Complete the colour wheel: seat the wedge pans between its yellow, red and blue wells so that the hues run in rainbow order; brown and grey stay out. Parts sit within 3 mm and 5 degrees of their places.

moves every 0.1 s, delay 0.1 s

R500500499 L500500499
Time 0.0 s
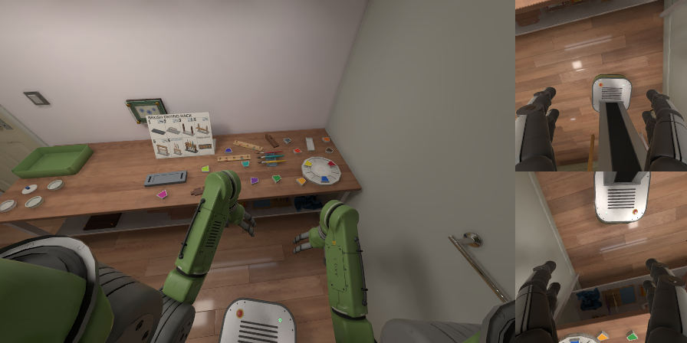C549 R550668301500600500401500513126t518426647i518574647m482574647r482426647e546627227 L474652316500600500599500487126t518574647i518426647m482426647r482574647e449615248

R500499499 L500499499
Re500502501 Le501504502
Re500503501 Le501508502
R500500500e500503501 Le501506502
hold
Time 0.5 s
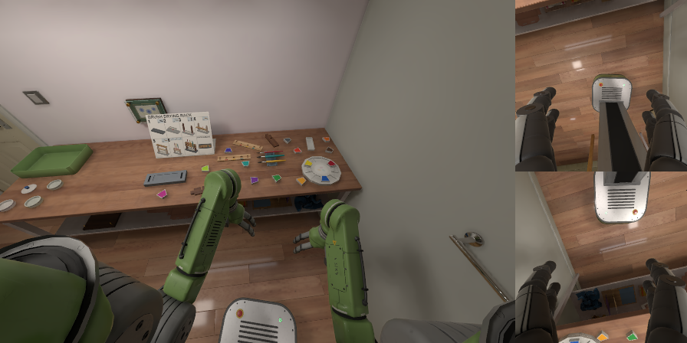C549 R550666301500600500401500513126t518426647i518574647m482574647r482426647e546626227 L474651316500600500599500487126t518574647i518426647m482426647r482574647e449615248

hold
hold
hold
R500502499e500502500 L500502499e500503500
R500507499e500507500 L500507499e500508500
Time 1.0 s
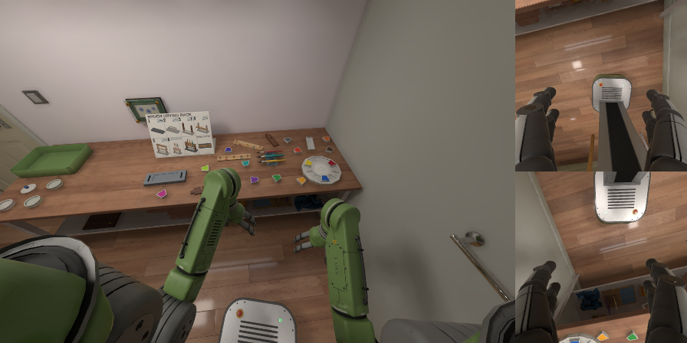C549 R550666301500600500401500513126t518426647i518574647m482574647r482426647e546626228 L474650316500600500599500487126t518574647i518426647m482426647r482574647e449615248

R500513499e500513500 L500514499e500513500
R499518499e500518499 L499519500e500518499
R499523499e500522499 L499524500e500523500
R500524499e500523500 L500523499e500524500
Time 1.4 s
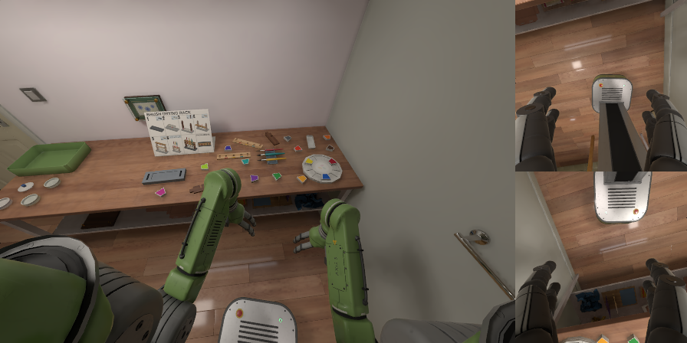C549 R550666301500600500401500513126t518426647i518574647m482574647r482426647e546627227 L474651316500600500599500487126t518574647i518426647m482426647r482574647e449617248

R500522500e500522500 L500522499e500522500
R500520500e500521500 L500520499e500520500
R500519499e500520500 L500520499e500520500
R500519499e500520500 L500520499e500521500
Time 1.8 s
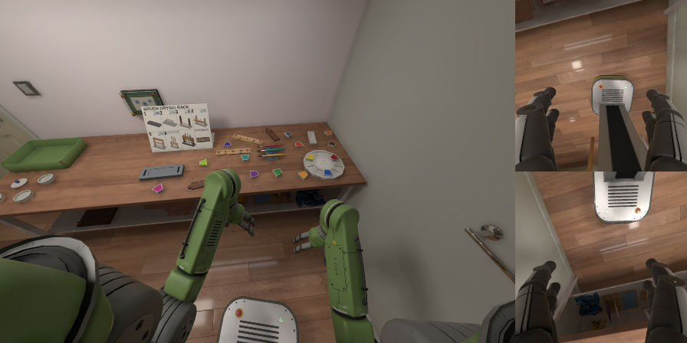C549 R550667301500600500401500513126t518426647i518574647m482574647r482426647e546626227 L474651316500600500599500487126t518574647i518426647m482426647r482574647e449616248

R500520499e500521500 L500520499e500521500
R500521499e500522500 L500521499e500521500
R500522500e500522500 L500521499e500522500
R500521500e500521500 L500521499e500521500
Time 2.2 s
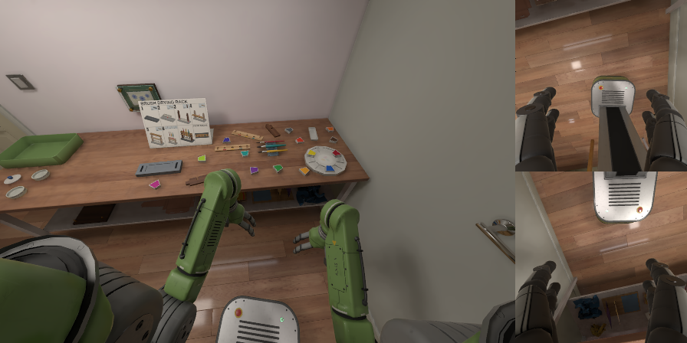C549 R550667301500600500401500513126t518426647i518574647m482574647r482426647e546626227 L474651316500600500599500487126t518574647i518426647m482426647r482574647e449616248

R500519499e500520500 L500519500e500520500
R500519499e500520500 L500519499e500520500
R500519499e500520500 L499519499e500519500
R500515500e500517501 L499515499e500516500
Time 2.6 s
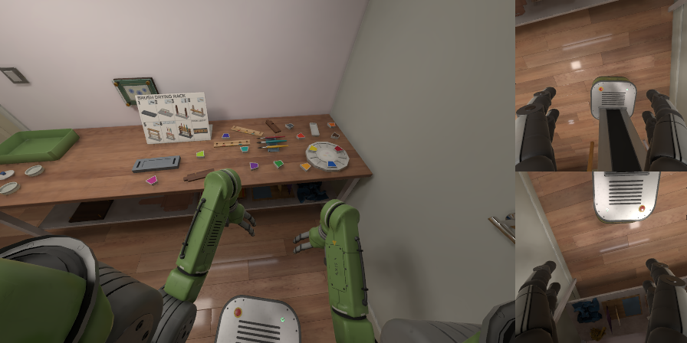C549 R550667301500600500401500513126t518426647i518574647m482574647r482426647e546626227 L474651316500600500599500487126t518574647i518426647m482426647r482574647e449616248

R500509500e501512501 L500509499e501511501
Le500504500
Re500501500 Le500501500
hold
